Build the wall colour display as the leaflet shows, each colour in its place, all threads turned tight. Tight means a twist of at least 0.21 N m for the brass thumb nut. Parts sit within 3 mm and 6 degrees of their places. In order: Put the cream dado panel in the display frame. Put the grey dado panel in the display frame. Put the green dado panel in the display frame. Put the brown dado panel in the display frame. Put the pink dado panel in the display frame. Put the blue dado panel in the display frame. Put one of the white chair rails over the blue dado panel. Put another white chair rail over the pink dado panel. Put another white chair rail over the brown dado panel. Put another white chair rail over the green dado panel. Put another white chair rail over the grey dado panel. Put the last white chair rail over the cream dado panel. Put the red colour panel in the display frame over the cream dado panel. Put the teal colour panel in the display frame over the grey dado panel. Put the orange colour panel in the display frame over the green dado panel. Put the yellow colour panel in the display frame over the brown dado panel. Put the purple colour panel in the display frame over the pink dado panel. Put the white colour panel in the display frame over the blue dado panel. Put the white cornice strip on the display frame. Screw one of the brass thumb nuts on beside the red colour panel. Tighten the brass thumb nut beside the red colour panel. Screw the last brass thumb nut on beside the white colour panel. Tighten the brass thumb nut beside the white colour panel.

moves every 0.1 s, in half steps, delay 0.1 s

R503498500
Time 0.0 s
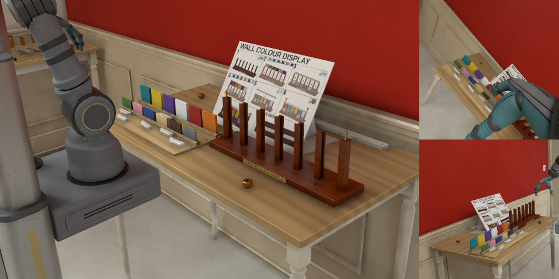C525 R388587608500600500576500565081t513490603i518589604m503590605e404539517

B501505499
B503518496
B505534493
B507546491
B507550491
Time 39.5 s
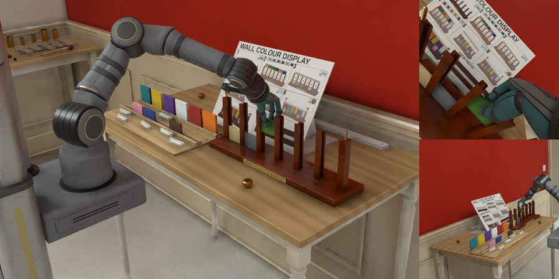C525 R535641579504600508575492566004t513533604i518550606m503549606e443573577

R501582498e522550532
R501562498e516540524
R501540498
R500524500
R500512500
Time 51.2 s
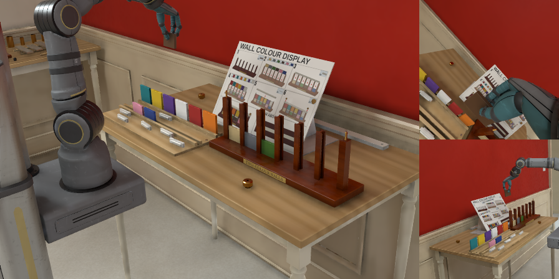C525 R464586635500600500578500562004t513533605i518549606m504549606e407554550

R596518463499500497500e541498495
R619526448
R631532433498500495500
R634538421498500495500
R627540412498500495500
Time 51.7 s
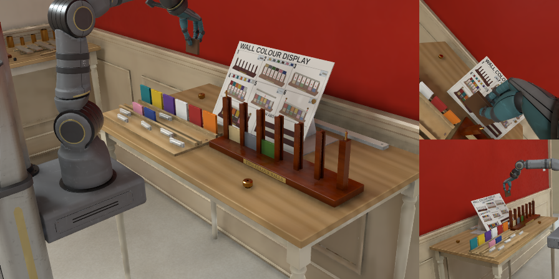C525 R484590627501600499578500563004t513533605i518549606m504549606e416553548

R620542403498500495500
R612544396496500494500
R606544389497500492500
R601544385497500492500e538508470
R599542380
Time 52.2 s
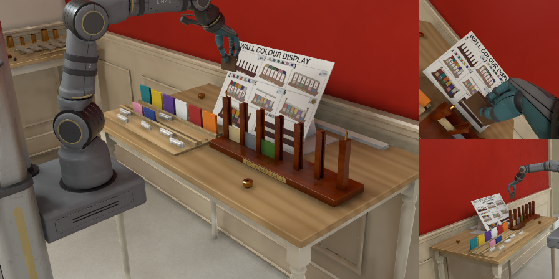C525 R510600606505600497578498563004t513533605i518549606m504549606e424554545

R598542377498500495500
R597542379498500495500
R597544385496500494500
R597546390
R586546407498500495500
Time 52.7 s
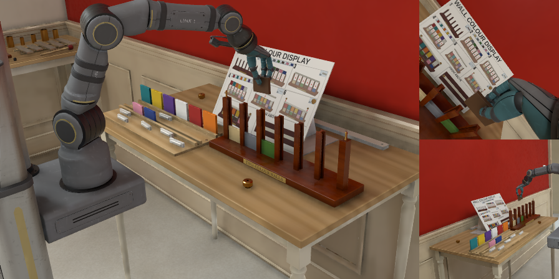C525 R534610577509599495577496563004t513533605i518549606m504549606e439560534

R572544425
R549540453
R527536476
R510526491
hold
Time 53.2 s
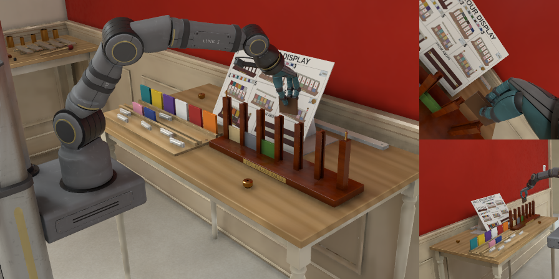C525 R546619565511599494577495563004t513533605i518549606m504549606e447565530

R500504500
hold
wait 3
R499500502
hold
hold
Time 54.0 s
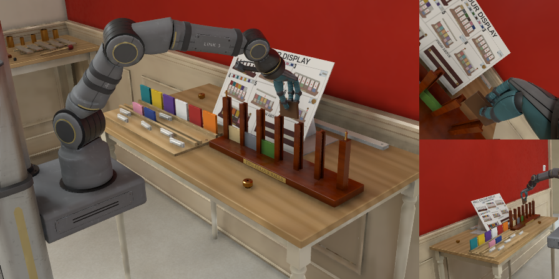C525 R546620565511599494577495563004t513533605i518549606m504549606e447565530

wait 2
R499502502501494498500
R499504502501490496500
R499510502
R499512502
R499510504
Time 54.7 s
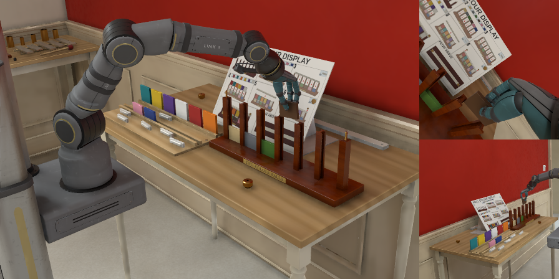C525 R546621565513599495575493566004t513533605i518549606m504549606e447566528

R498506506
R499506502505500504500
R501506498510500508500
R504508495513500511500
R507510494513500511500
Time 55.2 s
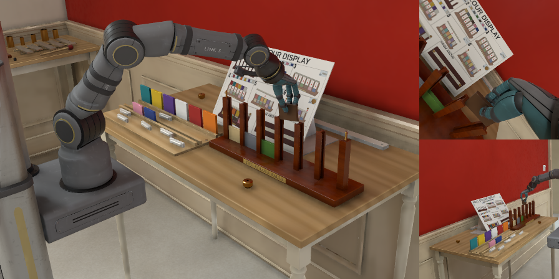C525 R546623565511599497575493566004t512533605i518549606m504548606e448566528

R504508495510500508500e514518480
Re508510486
R500500500
hold
hold
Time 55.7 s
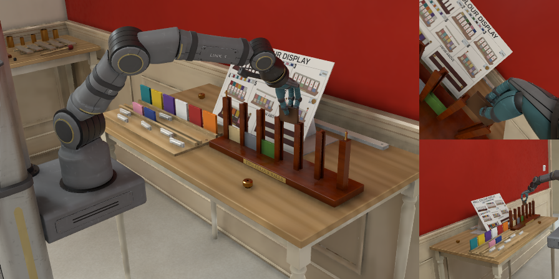C525 R546624565506600504575493566004t512533605i518549606m504548606e451569525

R502508501
R503520499502500501500
R503544499505500504500
R503566497508500507500
R503586499
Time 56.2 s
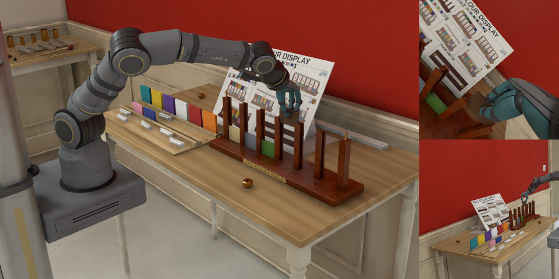C525 R547627564505600505575493566004t512533605i518549606m504549606e451570524

R503596499
R502600501
R500596500
R500582500
R499562502
